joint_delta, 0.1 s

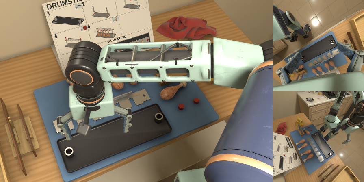R joints -44 9 27 97 -4 78 73, 188 391 286, -2 -4 -100, 3 100 -4, 138. Torso joints 337. Base. Camera -194 403 1037, 55 -15 -82, -18 -98 6

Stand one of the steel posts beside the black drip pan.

R504500499501499499486500
